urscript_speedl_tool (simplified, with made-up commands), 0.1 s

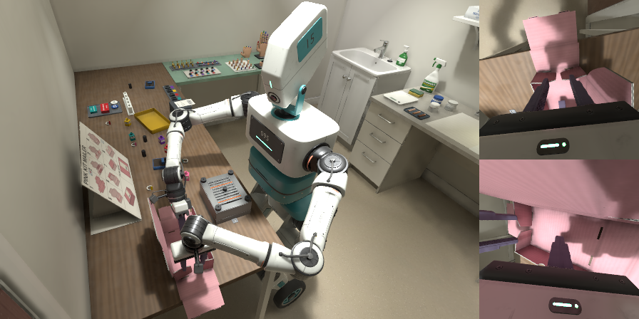R -154 921 616, 19 87 -46, -35 50 79, 0. L -109 880 500, -9 98 18, -92 -1 -40, 52. Base. Camera 953, 3 64 77, 100 -5 0

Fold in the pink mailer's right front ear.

right: speedl(in_tool([-0.036, 0.154, -0.143, -0.04, 0.02, 0.06]), a=5)
right: rq_move(255)
left: speedl(in_tool([0.000, 0.000, 0.000, 0.00, 0.00, 0.00]), a=5)
left: rq_move(146)
set_base([0.000, 0.000, 0.00])
